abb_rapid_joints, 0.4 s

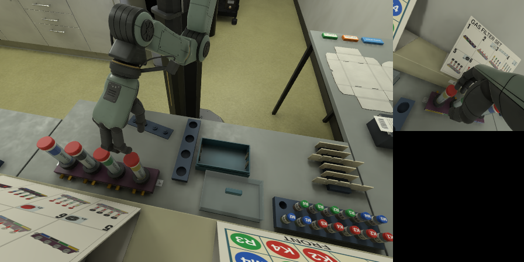R joints 73 21 108 0 -92 0, 271 -567 213, 1 -1 -100, 28 -96 1, 50, tips 19 22 149, 31 90 150, 8 91 150, -13 49 79. Torso joints 755. Base. Camera 572 -648 622, -38 43 -82, 73 68 2
MoveAbsJ [73.3,21.3,108.1,0.1,-91.7,0.3], vmax, fine, tool0;
g_MoveTo 49.5;
Set_thumb [19.2,21.7,148.6];
Set_index [30.9,90.2,149.6];
Set_middle [7.9,90.5,149.6];
Set_ring [-13.5,48.7,79.2];
Set_torso [755.0];
Set_base [0.0,0.0,0.0];

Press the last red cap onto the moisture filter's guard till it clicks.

MoveAbsJ [76.1,13.5,121.1,1.9,-97.5,-1.7], vmax, fine, tool0;
g_MoveTo 49.9;
Set_thumb [19.2,21.3,148.8];
Set_middle [7.9,90.5,149.7];
Set_ring [-13.4,48.6,78.6];
